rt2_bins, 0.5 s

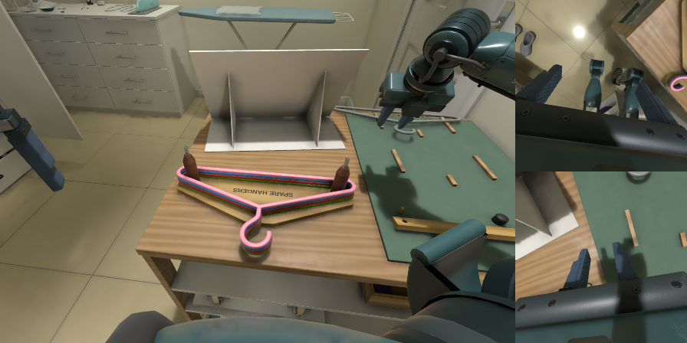R 409 -504 151, 35 -25 -90, -59 -80 0, 34. L 380 165 238, 0 0 -100, 0 -100 0, 110. Base. Head -24 43. Camera 105 -34 432, 67 -30 -68, -41 -91 0

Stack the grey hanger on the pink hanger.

0 150 39 115 132 132 127 175 128 128 128 128 128 128 0 128 128 128 128 128
